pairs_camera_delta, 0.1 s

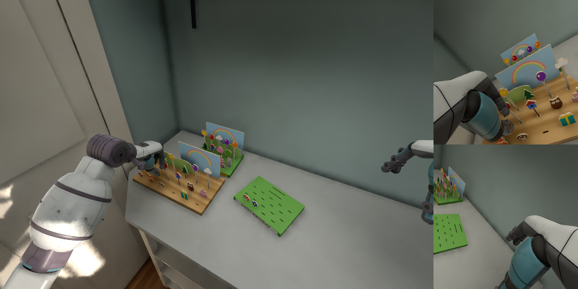R 444 102 462, 0 79 61, 13 -60 79, 119, tips 21 -14 152, 30 130 154, 6 130 155. L -229 94 783, 6 69 72, -34 69 -64, 2, tips 21 -42 153, 24 -74 155, 9 -55 92. Base. Head 7 37. Camera 684, 0 -80 -61

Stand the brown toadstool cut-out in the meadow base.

R: position x=+1 y=+0 z=+0 rotation rx=-0.1 ry=+0.1 rz=-0.1 | L: position x=-14 y=+25 z=+22 rotation rx=+1.0 ry=-0.8 rz=-0.6 grip=+1 thumb thumb_x=+0 thumb_y=+0 thumb_z=+0 index index_x=-1 index_y=+1 index_z=+0 middle middle_x=+0 middle_y=+0 middle_z=+0 | base forward=+0 left=+0 turn_left=+0.0
